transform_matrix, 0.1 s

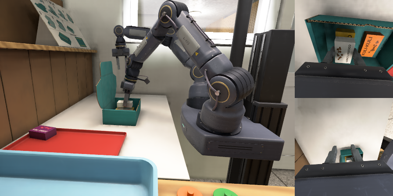R 545 -333 240, -9 4 -100, -100 -3 9, 40. L 476 -112 66, 21 1 -98, -4 100 0, 49. Base. Camera 287 765 323, 8 -97 -25, -100 -9 3
right matrix: 0.031 -0.995 -0.092 0.545 -0.999 -0.035 0.037 -0.333 -0.040 0.091 -0.995 0.240; gripper: 0.040
left matrix: -0.978 -0.037 0.207 0.476 -0.036 0.999 0.007 -0.112 -0.207 -0.001 -0.978 0.066; gripper: 0.049
base: 0.000 0.000 0.000

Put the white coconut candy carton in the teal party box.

left matrix: -0.977 -0.037 0.208 0.476 -0.037 0.999 0.005 -0.112 -0.208 -0.002 -0.978 0.054; gripper: 0.044
